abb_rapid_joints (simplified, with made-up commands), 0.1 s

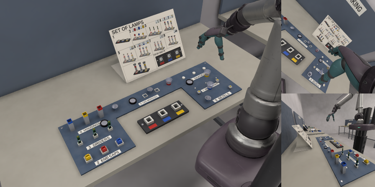R joints 60 7 13 115 41 39 -76, 402 -235 310, 0 0 -100, 100 0 0, 96, tips 15 -12 123, 21 106 124, 4 106 125, -13 107 122, -28 104 102. Torso joints 806. Camera -89 574 962, 55 -46 -70, -67 -75 -3
MoveAbsJ [59.9,6.9,13.1,115.0,41.4,39.1,-75.6], v10, fine, tool0;
g_MoveTo 96.0;
Set_thumb [14.9,-12.0,123.1];
Set_index [21.1,105.6,124.2];
Set_middle [3.9,106.3,125.3];
Set_ring [-12.6,106.7,121.6];
Set_little [-28.1,104.3,102.2];
Set_torso [806.4];

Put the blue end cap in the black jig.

MoveAbsJ [59.9,6.9,13.2,115.1,41.4,39.0,-75.6], v10, fine, tool0;
Set_middle [3.9,104.3,125.3];
